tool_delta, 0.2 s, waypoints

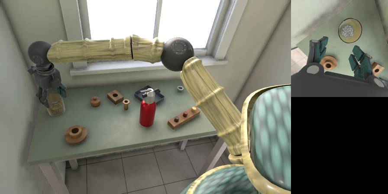R -363 596 616, -9 99 6, 58 0 82, 73. Camera 1560, 5 67 74, 100 -8 0

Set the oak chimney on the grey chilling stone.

R451494501502510491500
